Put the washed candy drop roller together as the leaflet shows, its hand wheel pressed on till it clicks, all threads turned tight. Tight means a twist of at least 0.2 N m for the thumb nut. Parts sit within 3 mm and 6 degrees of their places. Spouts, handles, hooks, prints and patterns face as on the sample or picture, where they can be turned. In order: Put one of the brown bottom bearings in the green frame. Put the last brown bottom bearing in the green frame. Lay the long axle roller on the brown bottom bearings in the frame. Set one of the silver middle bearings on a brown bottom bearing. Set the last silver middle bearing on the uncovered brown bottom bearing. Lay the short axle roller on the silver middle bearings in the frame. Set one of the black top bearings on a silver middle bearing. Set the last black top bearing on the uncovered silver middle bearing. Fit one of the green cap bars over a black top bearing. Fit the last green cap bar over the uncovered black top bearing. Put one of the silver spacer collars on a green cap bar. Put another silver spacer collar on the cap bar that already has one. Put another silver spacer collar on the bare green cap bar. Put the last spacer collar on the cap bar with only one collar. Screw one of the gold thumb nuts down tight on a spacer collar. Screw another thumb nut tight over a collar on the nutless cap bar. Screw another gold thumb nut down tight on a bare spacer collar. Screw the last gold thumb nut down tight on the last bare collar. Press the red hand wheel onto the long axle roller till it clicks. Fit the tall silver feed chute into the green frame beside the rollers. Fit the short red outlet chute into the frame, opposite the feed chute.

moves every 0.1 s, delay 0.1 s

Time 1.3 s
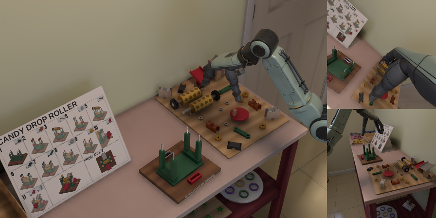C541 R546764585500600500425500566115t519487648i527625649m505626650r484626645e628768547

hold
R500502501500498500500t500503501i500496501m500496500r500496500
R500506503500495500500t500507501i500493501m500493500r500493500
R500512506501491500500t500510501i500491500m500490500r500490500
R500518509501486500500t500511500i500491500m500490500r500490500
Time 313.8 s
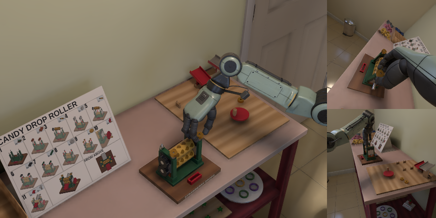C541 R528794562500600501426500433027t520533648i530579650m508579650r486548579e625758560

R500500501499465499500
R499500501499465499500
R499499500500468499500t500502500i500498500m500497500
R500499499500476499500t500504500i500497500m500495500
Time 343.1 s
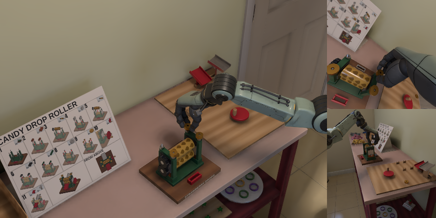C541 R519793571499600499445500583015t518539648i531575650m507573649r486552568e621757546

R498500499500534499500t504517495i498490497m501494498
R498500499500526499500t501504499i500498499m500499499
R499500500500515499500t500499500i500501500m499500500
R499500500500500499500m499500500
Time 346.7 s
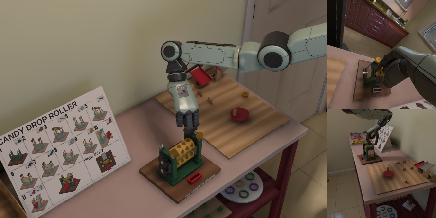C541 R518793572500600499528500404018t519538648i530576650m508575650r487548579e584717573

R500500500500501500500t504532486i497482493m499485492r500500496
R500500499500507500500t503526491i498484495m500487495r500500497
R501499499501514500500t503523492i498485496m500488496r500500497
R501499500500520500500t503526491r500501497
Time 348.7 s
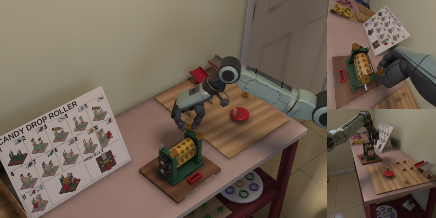C541 R519794572500600499402500520016t518538648i532574650m508574649r487552567e630761553

R500500498501533499500t505524492i497487496m499488495
R499500498501533499500
R499500498501534499500
R499500498500535499500
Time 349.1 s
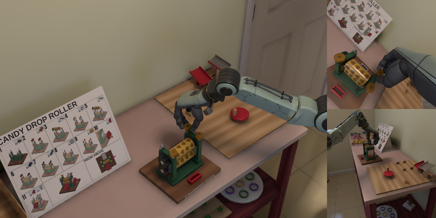C541 R519794571500600499425500566016t519539648i531574650m507573649r487552567e626759548

R499500498500536499500
R498500498501536499500t504522492m501489495
R498500499501533499500t502514496i499492497m500493497
R499499499501525499500t500502500i500499500m500499500
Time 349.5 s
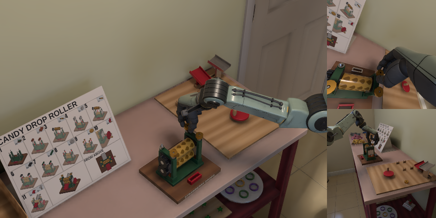C541 R519794571499600499470500595016t518539648i531574650m508574649r487552567e615754544

R499499499501514498500t501500500i500501500m499500500
R499500499500499498500t501500500m500501500
R500500499500484499500t501500500i500501500
R500500500500472500500t501499500i500501500m500500499
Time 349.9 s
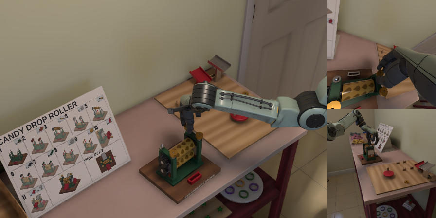C541 R518794571500600500481500598020t518537648i531576650m507576650r487552567e614753544

R500500500500466500500t500497500i500504500m500502500
R501500500500464500500t500497499m500503499
R501500500499464500500i500502500
R501501501499465500500t500500499
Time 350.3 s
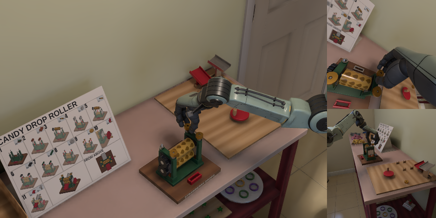C541 R519793571501600500429501571026t519534648i531580650m507579649r487552567e625759548

R500501501500466501500t500500501m500500501r500498504
R500500501500467501500i499500500m501500501r500497507
R500500501499467500500t501499501r500497508
R501501501499467500500r500499507
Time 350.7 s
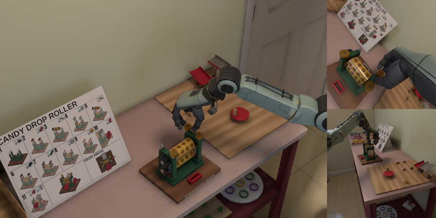C541 R519793571500600501405500532026t519534649i531580650m508579650r487549573e630760552

R500501502499468500500r500500505
R500500502499467500500r500500503
R500500501499466500500
R500501501499465499500
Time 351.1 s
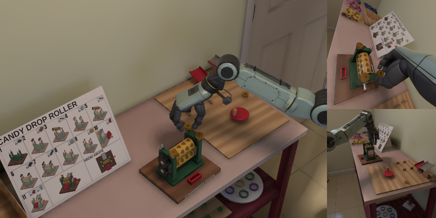C541 R519794572500600500402500481027t519533649i531580650m508579650r487549579e626758558

R500500501500464499500
R499500501500464500500
R499500501499464499500r500500501
R500500501499464499500i500499500
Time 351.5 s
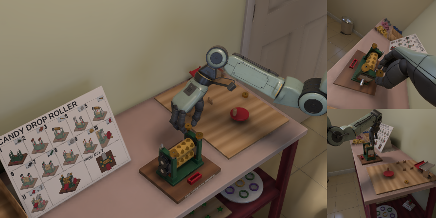C541 R518794572499600501426500433027t520533649i531580650m508579650r487549579e614751566

R500500500499464499500
R500500500500465499500
R500499500500466499500
R500499499500469499500
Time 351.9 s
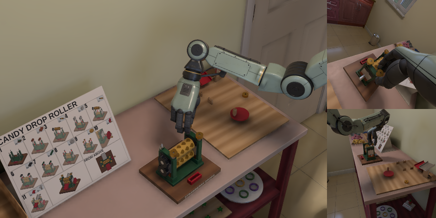C541 R518794572500600500472500404027t520533649i530579650m508579650r487549580e600738572

R499499500500473500500
R500499500500475500500t500501500i500499500
R500499500500478500500t500504500i500495500m500496500
R499499500500481500500t500505500i500494500m500495500
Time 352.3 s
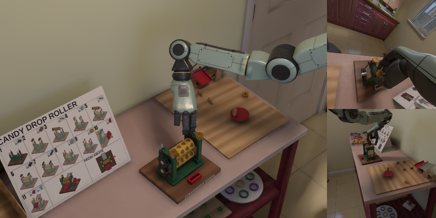C541 R518794572500600500514500401026t520533649i530578650m508579650r487549580e588723573

R500499500500488499500t500505500m500495500
R500499500501496499500t500508498i499495498m500497499r500500499
R500500500501499500500t502522493i498488496m500492496r500500497
Rt502523491i498487495m500491495r500500496
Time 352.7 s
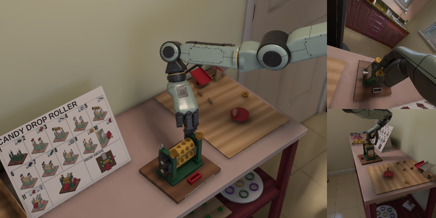C541 R518794572501600500529500404018t520537649i531575650m508574650r487549579e583716573

Rt502520493i499489496m500493496r500500496
R500499500500505500500i498487496m499492497r500500497
R500499500500512500500t502522493i498487496m499491497r500500497
R501499500500517501500t502524492i498486495m499490496r500500497
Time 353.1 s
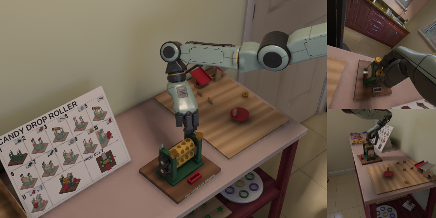C541 R518794572501600500523500403017t520538648i531575650m508574649r487549575e586721573

R501499500500521501500t502525491i497485495m500490496r500501497
R501499500499524500500t503523493i497487496m500491497r500501497
R501499500499527500500t504522493r500501497
R501500500500530500500t504523493r500501497
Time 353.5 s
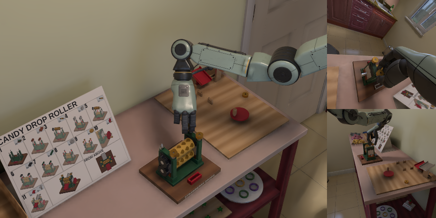C541 R518794572500600500484500401017t519538648i531574650m508574649r487550570e598736572

R501500500500533500500t504525492i498486496m499490496
R501500500500534500500
R501500499500535500500t504523493i498487496r500501499
R501500499501536500500t504520494i498488496m500492497
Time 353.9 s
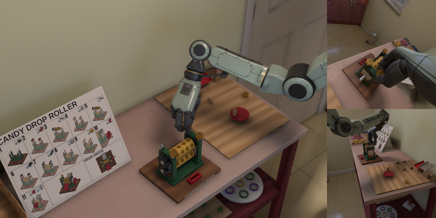C541 R518794572501600499442500419016t519538648i531574651m507574649r487551568e612749567

R501500499501536500500t504517494i498490496m500493497
R501500499500536501500t504515496i498491497m500494498
R501500499500536501500t504514496m500495498
R501500499501535500500t504516495m500494497
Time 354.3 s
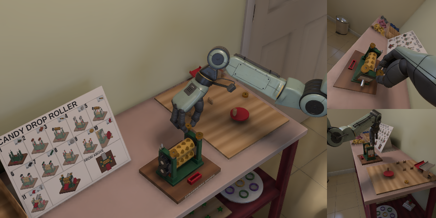C541 R519794572500600499407499462017t519538649i531574650m507574650r487551568e625758560

R500500499501534499500i498490497
R500500498501533500500t503517495m500493497
R500500498501533500500t504519494i498488496m500492497
R500499498500533500500t504521494
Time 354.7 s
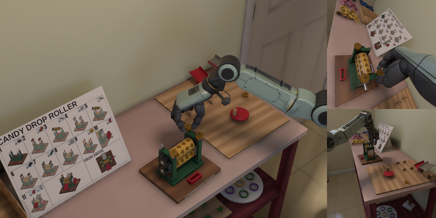C541 R519794572500600499402500520017t519538648i531574650m507574649r487551568e630761553

R500500498500533499500
R500500498501532499500i498488496
R499500498501532499500t504518494
R499500498501534499500t504517494i498489496m500493497
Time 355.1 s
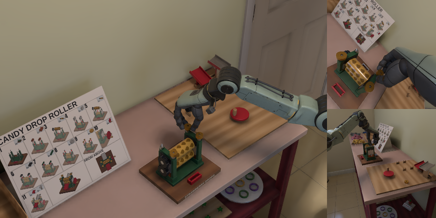C541 R519794571499600499420500560016t519538649i531574650m508574649r487551568e628760549

R499500498501535499500t504516495
R499499498501536499500
R499499498500536499500t504517495i498489497
R499499498500530499500t502508498i499495499m500497499
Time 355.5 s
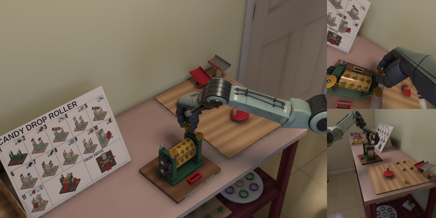C541 R519794571499600499463500593017t519538648i531574650m508574649r487551568e617755545

R499499499501521498500t500499500i500500499m499500500
R499499499501507498500i500501500m500501500
R499499499500493499500
R500500499500479499500t500499500i500501500m501501500
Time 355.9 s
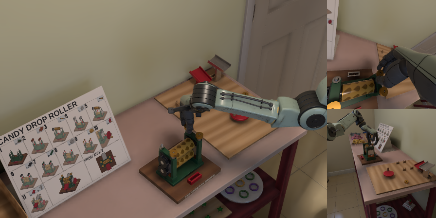C541 R518794571500600500485500599020t519536649i532576650m507576650r487551568e613752544

R501500500500469499500t500498500i500502500m500501500
R501500500500465500500t500496500i500503500m500502500
R501500500500464501500t500498500m500502499
R501501500500465500500
